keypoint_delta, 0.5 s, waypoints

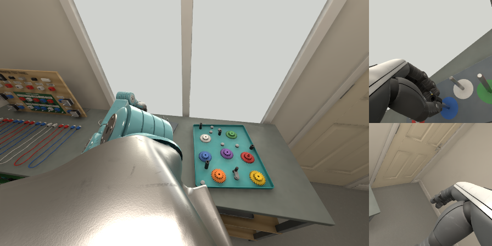R 408 72 -62, 0 100 0, 95 0 32, 96, tips 15 -12 123, 21 106 124, 4 106 125. L -271 509 639, 0 100 0, -4 0 -100, 9, tips 15 -35 124, 24 -59 125, 6 -60 125. Base. Head 71 42. Camera 578, 0 66 75, 100 0 0

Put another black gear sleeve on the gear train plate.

R500500500 L500517501500499509500499490t501487496i499505498m499507497 B500500500
